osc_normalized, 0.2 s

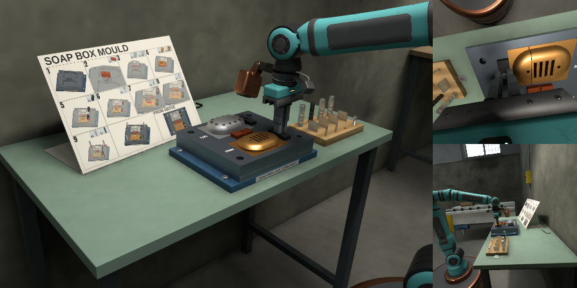R 507 67 910, -1 0 -100, 3 100 0, 12. Camera -72 929 1332, 62 -66 -42, -72 -69 3

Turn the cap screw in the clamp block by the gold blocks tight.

[-0.002, -0.001, -0.001, -0.001, -0.003, -0.667, 1.00]
